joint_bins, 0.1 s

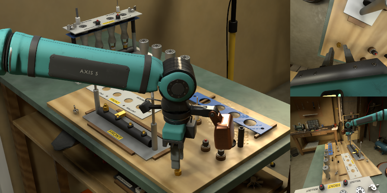R joints 26 8 95 0 77 16, 673 -292 912, 0 0 -100, 67 74 0, 31. Camera 218 -1101 1608, 37 79 -48, 89 -44 -5

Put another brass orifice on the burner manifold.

128 129 130 128 126 126 71
